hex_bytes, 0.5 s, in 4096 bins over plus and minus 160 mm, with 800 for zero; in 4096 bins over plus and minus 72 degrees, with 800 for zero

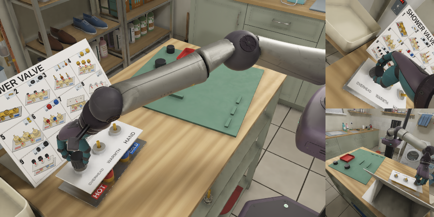R -234 601 512, 0 100 0, -93 0 36, 31, tips 16 22 124, 25 68 125, 7 69 125, -10 42 56, -22 42 51. Base. Camera 1577, 0 64 77, 100 0 0

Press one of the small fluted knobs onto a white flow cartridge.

7FF7FE8BE800800800D42800800800800800800800800800800800800800800800800800800
